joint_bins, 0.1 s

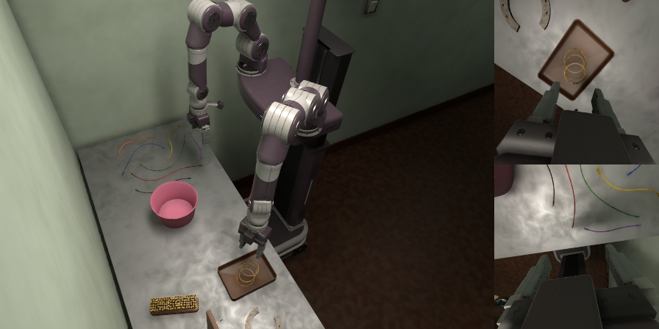R joints -14 28 35 115 0 2 14, 328 -121 192, 0 0 -100, 0 -100 0, 94. L joints 34 64 -6 114 30 -1 -38, 393 417 144, 12 9 -99, 44 -90 -3, 56. Torso joints 879. Base. Camera 747 880 1227, -37 -55 -75, -87 50 6

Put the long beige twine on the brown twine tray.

128 128 128 128 128 128 128 255 128 128 124 132 134 128 124 182 128 128 128 128
